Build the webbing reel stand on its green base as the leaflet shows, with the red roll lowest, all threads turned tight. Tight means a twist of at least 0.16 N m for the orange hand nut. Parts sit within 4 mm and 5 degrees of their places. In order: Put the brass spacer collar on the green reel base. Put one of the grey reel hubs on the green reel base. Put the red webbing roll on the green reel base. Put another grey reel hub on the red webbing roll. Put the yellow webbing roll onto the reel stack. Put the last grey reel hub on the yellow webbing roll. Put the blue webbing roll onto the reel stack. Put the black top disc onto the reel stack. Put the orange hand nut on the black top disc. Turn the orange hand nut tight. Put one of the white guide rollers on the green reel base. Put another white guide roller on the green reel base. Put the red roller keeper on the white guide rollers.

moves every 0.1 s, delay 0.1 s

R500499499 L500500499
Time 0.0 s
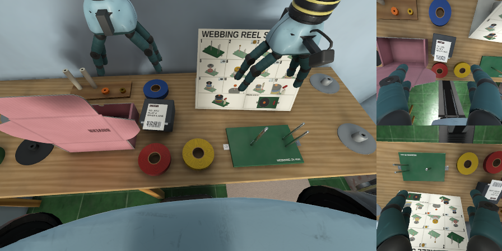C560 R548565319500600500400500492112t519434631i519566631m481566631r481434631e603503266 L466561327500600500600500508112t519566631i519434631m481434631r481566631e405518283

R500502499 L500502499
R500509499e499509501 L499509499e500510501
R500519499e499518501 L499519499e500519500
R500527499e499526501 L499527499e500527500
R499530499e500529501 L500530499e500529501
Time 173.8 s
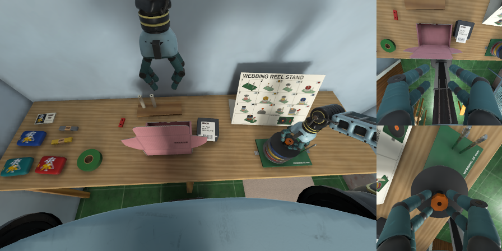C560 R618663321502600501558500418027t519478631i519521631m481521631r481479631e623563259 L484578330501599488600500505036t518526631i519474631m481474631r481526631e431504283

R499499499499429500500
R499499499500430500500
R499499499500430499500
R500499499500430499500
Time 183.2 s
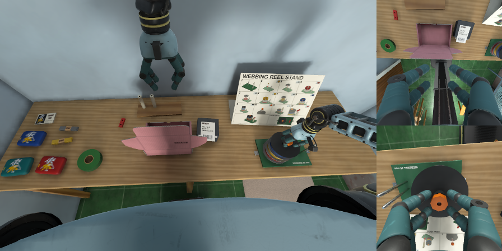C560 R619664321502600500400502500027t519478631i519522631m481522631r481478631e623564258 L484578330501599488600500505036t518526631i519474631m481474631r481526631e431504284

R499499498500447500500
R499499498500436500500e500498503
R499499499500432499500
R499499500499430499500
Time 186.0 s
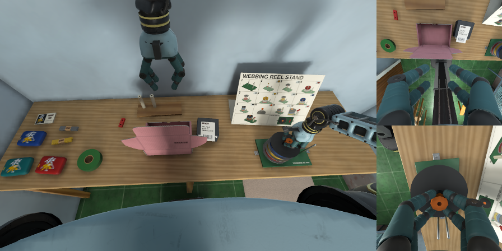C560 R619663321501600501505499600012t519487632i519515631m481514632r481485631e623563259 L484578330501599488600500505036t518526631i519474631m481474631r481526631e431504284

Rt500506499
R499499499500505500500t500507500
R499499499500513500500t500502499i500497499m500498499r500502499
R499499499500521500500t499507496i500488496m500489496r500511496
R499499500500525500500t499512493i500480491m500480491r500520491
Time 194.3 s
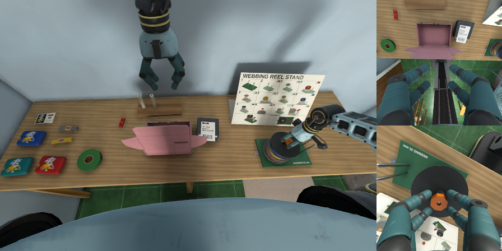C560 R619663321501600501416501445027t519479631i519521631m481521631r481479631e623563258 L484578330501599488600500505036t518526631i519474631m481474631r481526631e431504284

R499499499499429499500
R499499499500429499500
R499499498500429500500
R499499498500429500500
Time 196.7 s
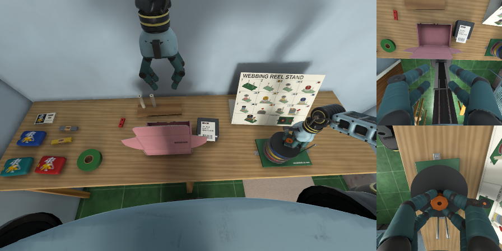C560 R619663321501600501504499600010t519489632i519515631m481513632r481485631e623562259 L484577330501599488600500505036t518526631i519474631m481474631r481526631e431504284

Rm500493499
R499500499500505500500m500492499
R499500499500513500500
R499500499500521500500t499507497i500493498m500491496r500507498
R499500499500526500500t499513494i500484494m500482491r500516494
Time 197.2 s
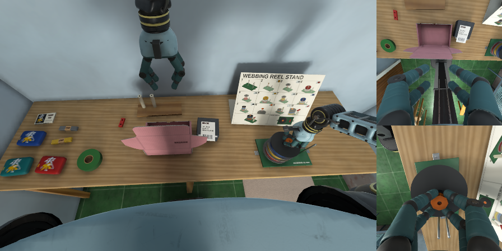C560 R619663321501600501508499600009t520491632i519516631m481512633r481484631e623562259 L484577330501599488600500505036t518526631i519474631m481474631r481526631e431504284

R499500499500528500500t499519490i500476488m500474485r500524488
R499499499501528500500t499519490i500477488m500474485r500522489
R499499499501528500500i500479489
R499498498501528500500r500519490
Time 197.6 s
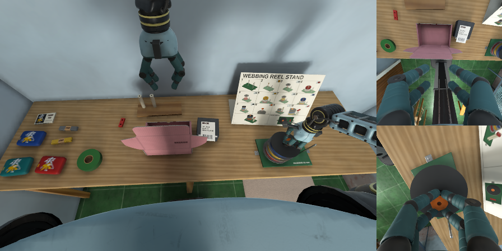C560 R619663321502600500537499593000t520495631i519510630m481509631r481491629e623562259 L484577330501599488600500505036t518526631i519474631m481474631r481526631e431504283

R498498498500528501500
R499498498500527501500
R499498499500527500500
R498498499501527500500
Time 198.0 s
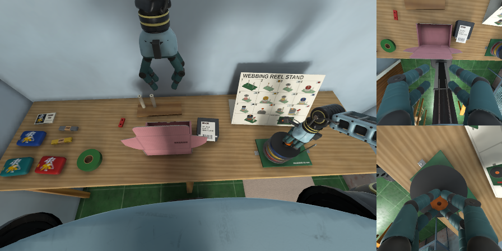C560 R619663321501600500564499577000t521495630i519510630m481509631r481491629e623562259 L484577330501599488600500505036t518526631i519474631m481474631r481526631e431504283

R498498498501527500500
R498498498501527500500
R499498499500528500500
R499498499500528500500
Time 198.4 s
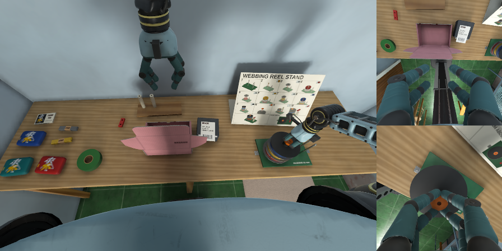C560 R618663321501600500585499553000t521496630i519510630m481508631r481491629e623562259 L484577330501599488600500505036t518526631i519474631m481474631r481526631e430504283

R499498499501528500500
R499498499501527500500
R499498499501527500500
R499498499501527500500
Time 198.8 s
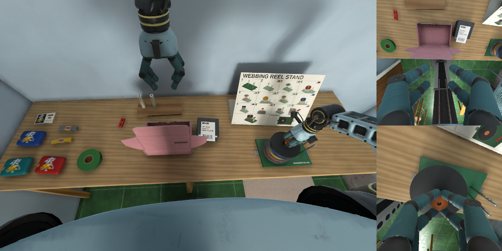C560 R619663321502600500597498524000t521496630i519510630m481508631r481491629e623563259 L484577330501599488600500505036t518526631i519474631m481474631r481526631e431504283

R499498499501527500500
R499498499501527500500
R499498499501528500500
R499498499501528500500
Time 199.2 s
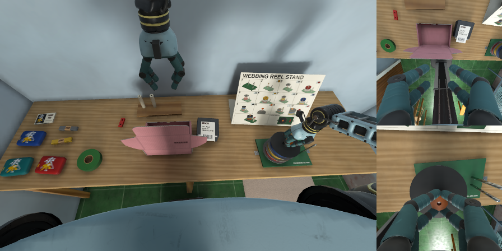C560 R619663321502600500600498493000t521496630i519510630m481508631r481491629e623563259 L484577330501599488600500505036t518526631i519474631m481474631r481526631e431504283

R499498499501528500500
R499498499501527500500
R499498499500527500500
R499498499500527500500
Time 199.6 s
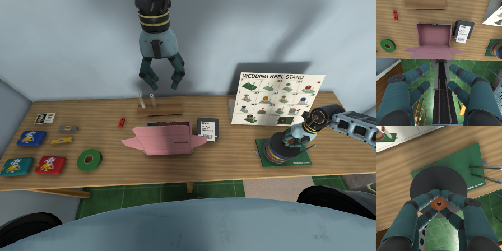C560 R619663321502600500593499462000t521496630i519510630m481508631r481491629e623563259 L484577330501599488600500505036t518526631i519474631m481474631r481526631e431504283

R499498499501527500500
R499498499501527500500
R499498499501527500500
R499498499501528500500
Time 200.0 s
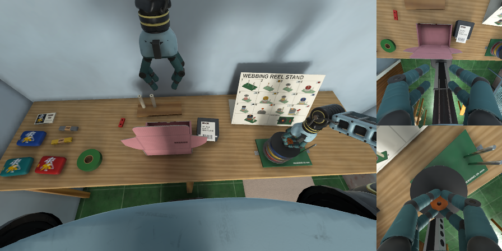C560 R619663321501600500577499436000t521496630i519510630m481508631r481491629e623563259 L484577330501599488600500505036t518526631i519474631m481474631r481526631e431504283

R499498499501528500500
R499498499501528500500
R499498499500527500500
R499498499500527500500
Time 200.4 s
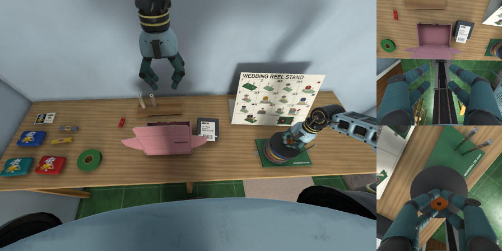C560 R618663321501600500553500415000t521496630i519510630m481508631r481491629e623563258 L484577330501599488600500505036t518526631i519474631m481474631r481526631e431504283

R499498499500527500500
R499498499501527500500
R499498499501527500500
R499498499501528499500
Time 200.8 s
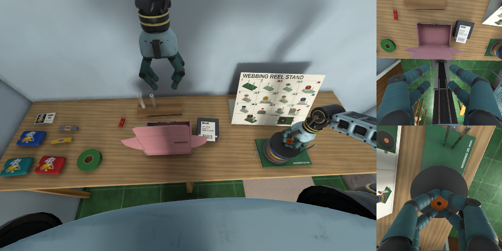C560 R618663321501600500528500404000t521496630i519510630m481508631r481491629e623563258 L484577330501599488600500505036t518526631i519474631m481474631r481526631e431504283

R499498499500528499500
R499498499500528500500
R499498499500527500500
R499498499501527500500
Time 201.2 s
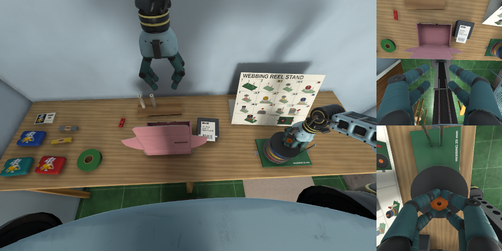C560 R618663321501600500493500400000t521496630i519510630m481508631r481491629e623563258 L484577330501599488600500505036t518526631i519474631m481474631r481526631e431504283

R499498498501527500500
R499498498501527500500
R499498499500527500500
R499498499500528500500
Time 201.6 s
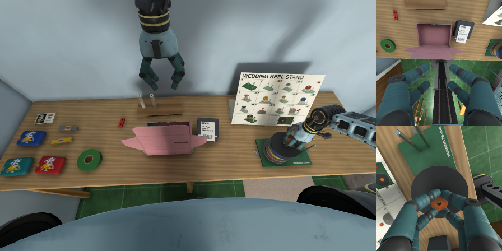C560 R618663321501600501463501407000t521496630i519510630m481508631r481491629e623563258 L484577330501599488600500505036t518526631i519474631m481474631r481526631e431504283

R499498499500528500500
R499498498500528500500
R499498498500527500500e499499504
R499498498500527500500
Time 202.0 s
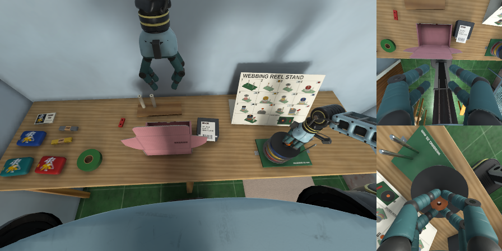C560 R618663321501600501436501424000t521496630i519510630m481508631r481491629e623563258 L484577330501599488600500505036t518526631i519474631m481474631r481526631e431504283

R499498498500527500500
R499498498500527500500
R499498498500527499500
R499498498500528499500
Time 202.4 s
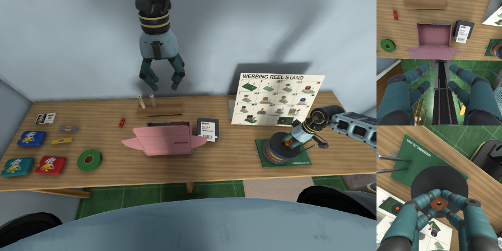C560 R618664321501600500415501447000t521496630i519510630m481508631r481491629e623563259 L484578330501599488600500505036t518526631i519474631m481474631r481526631e431504283

R499498498500528500500
R499498498501528500500
R499498498501527500500
R499498498500527500500
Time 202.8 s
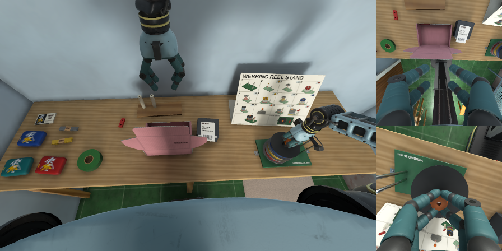C560 R618664321501600500403501476000t521496630i519510630m481508631r481491629e623563258 L484578329501599488600500505036t518526631i519474631m481474631r481526631e431504283

R499498498500522500500
R499498498500514500500
hold
hold
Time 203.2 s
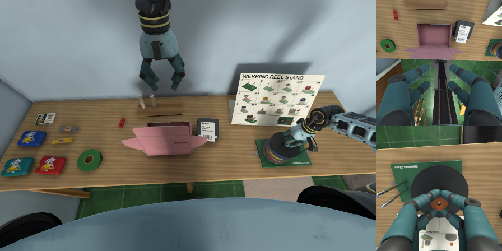C560 R618664321501600500400501502000t521496630i519510630m481508631r481491629e623563258 L484578329501599488600500505036t518526631i519474631m481474631r481526631e431504283

hold
R499498498500500500500
Rt499514492i500481490m500477487
Rt499507496i500487494m500485492r500512494
Rt498494499i500500499m500500498r500499499
Rt497484501i500510501m500512500r500489501
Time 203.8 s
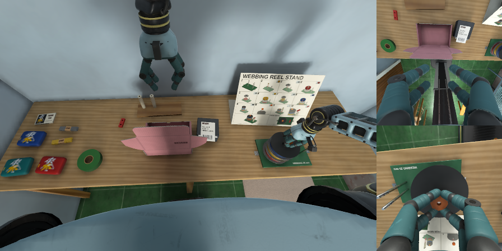C560 R618664321501600501400501504000t521496630i519510630m481508631r481491629e623563258 L484578329501599488600500505036t518526631i519474631m481474631r481526631e431504283

Rt498484501i500512501m500513500r500489501
Rt498485501i500513502m500514501r500488502
Ri500507501m500511500
Rt500499500i500502500m500503500r500498500
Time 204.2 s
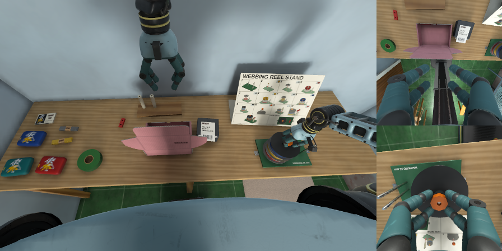C560 R619664321501600500400501504025t519479631i519520631m481519631r481480631e623563259 L484578330501599488600500505036t518526631i519474631m481474631r481526631e431504283

R499499499500498500500t500502500i500499500m500499500r500501500
R499499499500492500500
R499499499500482500500m500498500
R499498499500464499500
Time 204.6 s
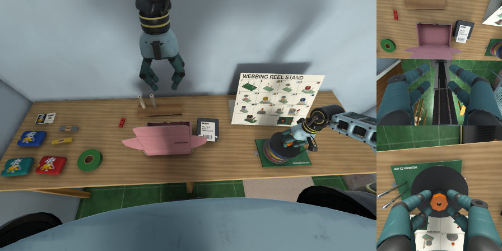C560 R619664321501600500400501501028t518478631i519522631m481522631r481478631e623563259 L484578330501599488600500505036t518526631i519474631m481474631r481526631e431504284

R499498499500447499500
R499499499500435499500
R499499499499430499500
R499499499499429499500
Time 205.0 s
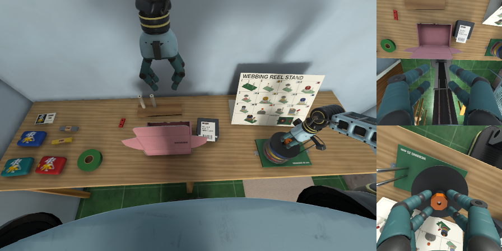C560 R619663321501600501412502453027t518479631i519521631m481522631r481479631e623563259 L484578330501599488600500505036t518526631i519474631m481474631r481526631e431504284

R499499499499429499500
R499499499500429500500
R499499499500428500500
R499499498500428500500
